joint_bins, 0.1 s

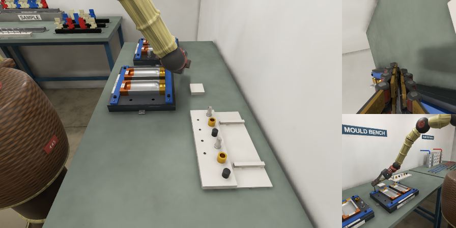R joints -23 33 53 63 100 49 -49, 616 475 78, 12 86 -50, -18 -48 -86, 4. Torso joints 321. Camera 629 -334 481, -7 74 -67, 100 9 -1

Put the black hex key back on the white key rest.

128 128 127 128 127 129 130 0 128
